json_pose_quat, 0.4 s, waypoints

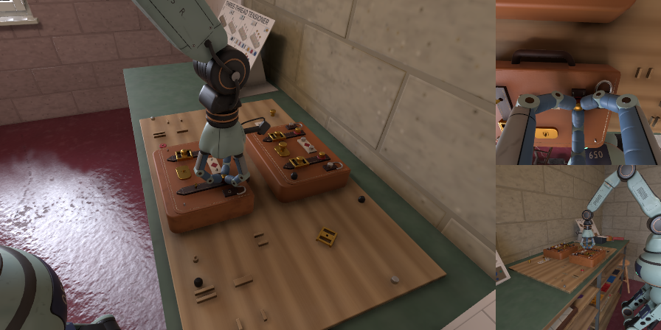R 426 -50 76, 0 1 -100, -73 -68 0, 9, tips 0 -13 132, 11 6 132, -11 6 132. Base. Camera 146 -437 503, 52 58 -63, 76 -65 3
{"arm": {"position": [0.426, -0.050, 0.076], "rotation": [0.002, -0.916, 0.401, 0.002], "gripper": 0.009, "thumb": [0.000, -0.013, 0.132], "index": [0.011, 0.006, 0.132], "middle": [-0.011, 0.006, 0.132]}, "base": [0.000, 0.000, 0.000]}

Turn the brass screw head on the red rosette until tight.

{"arm": {"rotation": [0.003, -0.732, 0.682, 0.001], "gripper": 0.000, "thumb": [0.000, -0.003, 0.125], "index": [-0.002, -0.001, 0.121], "middle": [0.003, -0.002, 0.121]}}
